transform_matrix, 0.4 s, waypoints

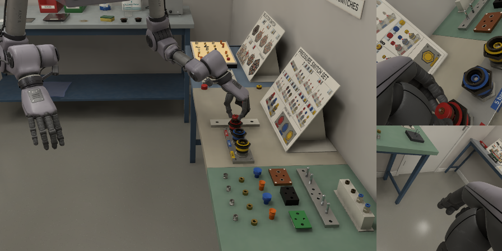R 350 -300 214, 0 0 -100, 100 0 0, 96, tips 15 -12 123, 26 105 124, 5 106 125, -16 106 122, -40 102 103. L 371 378 89, 0 0 -100, -81 -58 0, 18, tips 15 -27 124, 22 -61 125, 5 -59 125, -12 -41 57, -27 -39 52. Base. Camera 1361 -521 781, -72 49 -49, 56 83 1
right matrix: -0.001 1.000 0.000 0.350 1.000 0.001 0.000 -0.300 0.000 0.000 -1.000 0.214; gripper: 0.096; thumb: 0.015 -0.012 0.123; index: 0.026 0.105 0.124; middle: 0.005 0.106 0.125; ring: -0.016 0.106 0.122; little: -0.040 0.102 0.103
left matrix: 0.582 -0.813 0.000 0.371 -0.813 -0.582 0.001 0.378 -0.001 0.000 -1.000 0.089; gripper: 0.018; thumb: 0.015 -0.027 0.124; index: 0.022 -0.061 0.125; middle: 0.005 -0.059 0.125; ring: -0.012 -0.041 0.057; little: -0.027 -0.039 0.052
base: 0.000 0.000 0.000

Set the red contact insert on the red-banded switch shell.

right matrix: -0.004 1.000 0.000 0.350 1.000 0.004 -0.002 -0.300 -0.002 0.000 -1.000 0.213
left matrix: 0.583 -0.813 0.003 0.370 -0.813 -0.583 0.000 0.380 0.002 -0.002 -1.000 0.086; gripper: 0.003; thumb: 0.017 -0.044 0.119; index: 0.021 -0.051 0.122; middle: 0.005 -0.050 0.121; ring: -0.012 -0.042 0.056; little: -0.027 -0.040 0.051
